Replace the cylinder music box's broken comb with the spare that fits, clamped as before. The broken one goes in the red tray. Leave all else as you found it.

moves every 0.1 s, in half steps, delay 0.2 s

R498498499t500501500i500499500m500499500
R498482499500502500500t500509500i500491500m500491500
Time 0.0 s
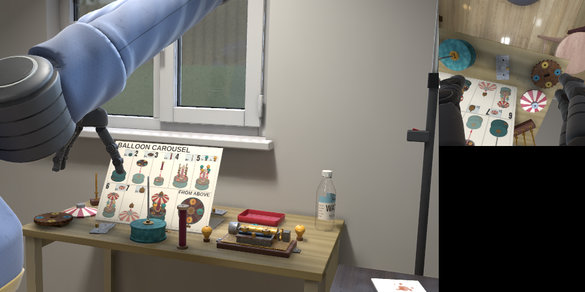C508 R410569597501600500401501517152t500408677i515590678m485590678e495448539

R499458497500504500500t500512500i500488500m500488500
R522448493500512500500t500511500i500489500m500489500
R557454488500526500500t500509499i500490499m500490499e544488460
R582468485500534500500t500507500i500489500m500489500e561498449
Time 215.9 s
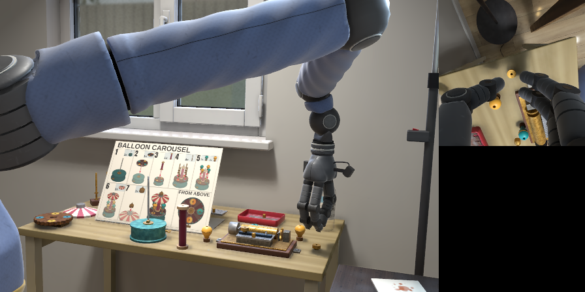C508 R567597567500600500439500420024t500476677i515522678m485523678e553475463

hold
hold
hold
hold
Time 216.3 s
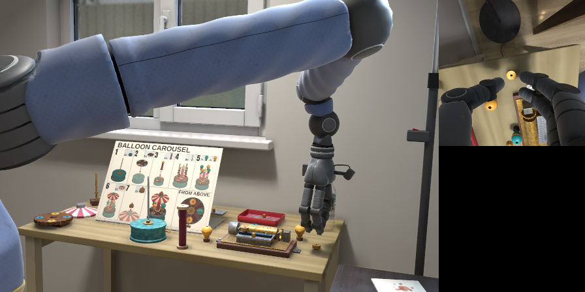C508 R566598567500600500445500416024t500476677i515522678m485523678e554479462

R499516502
R499536504
R501542503
R501534503
R498526499
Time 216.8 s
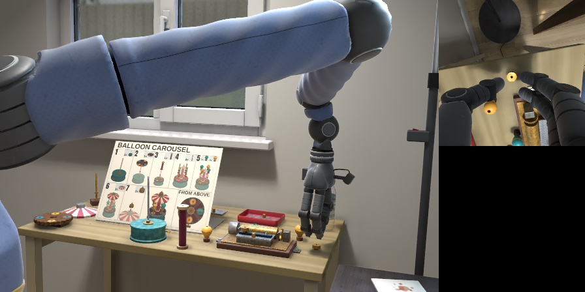C508 R566603567500600500445500416024t500476677i515522678m485523678e554481464

R497518501
R497512501
R498506499
Ri500501500e503516502
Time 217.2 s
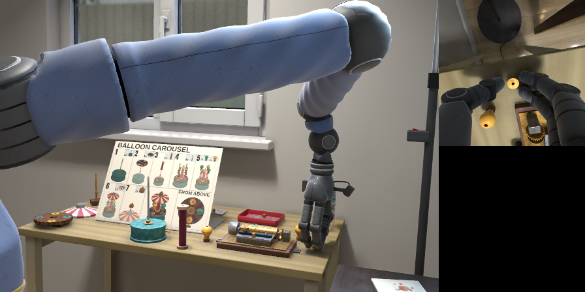C508 R567609568499600500445500416024t500476677i515522678m485523678e555485465

R498500499
hold
Rt500499500
Rt500504500i500496500m500496500
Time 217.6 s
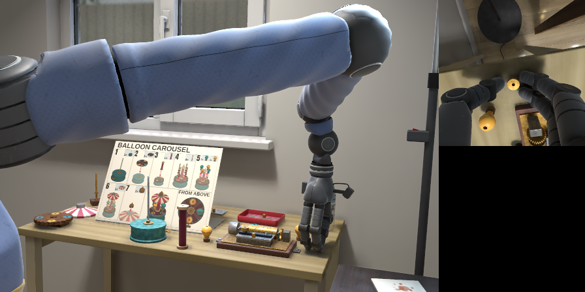C508 R567611568500600500445500416024t500476677i515522678m485523678e555486465

Rt500505500i500495500m500495500
Rm500495500
Rt500505500i500495500m500495500
Rt500505500i500495500m500495500
Rt500505500i500495500m500495500
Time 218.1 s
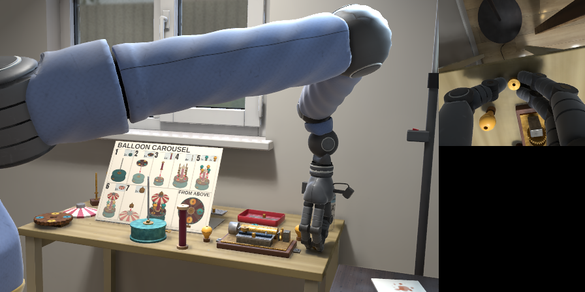C508 R567611568500600500445500416016t500480677i515518678m485519678e555486465

Rt500501500i500495500m500499500
Rt500503499i500499500m500498499
Rt500507497i500497498m500495498
Rt500510496i500496498m500493497
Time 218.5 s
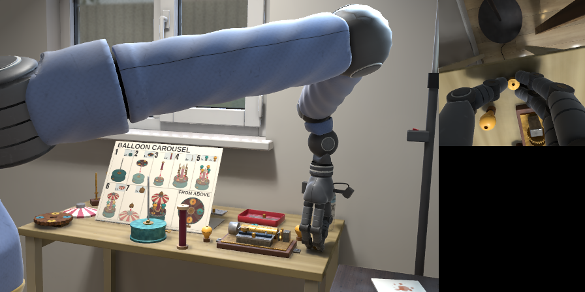C508 R567610568500600501445500416012t500481677i515515679m485516679e555486465

Rt500510496i500495497m500493497
R498492496m500493497
R498480496i500495498
R498466499
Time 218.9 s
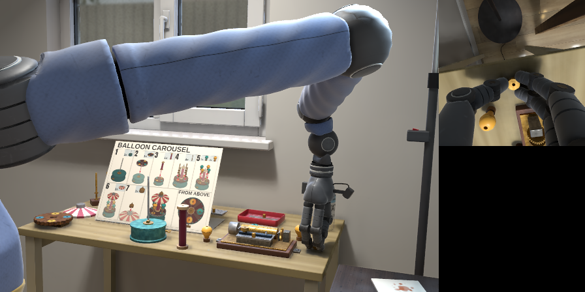C508 R567611568500600500445500416009t500483676i515514677m485516678e555487465

R498462499
R498474499
hold
hold
